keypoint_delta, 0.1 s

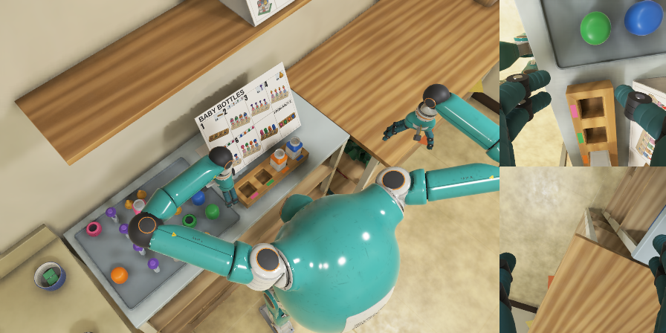R 554 1171 771, 0 100 1, -95 0 30, 126, tips 0 -75 146, 12 74 147, -12 74 147. L -67 1290 627, 1 100 0, -51 0 86, 61, tips 0 40 145, 12 -38 147, -12 -39 147. Base. Camera 1453, 1 87 49, 100 -2 0

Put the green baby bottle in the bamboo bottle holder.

R500500500500500500500501500 L457502458500500504498499492t500500500i500500500m500500500 B500500500
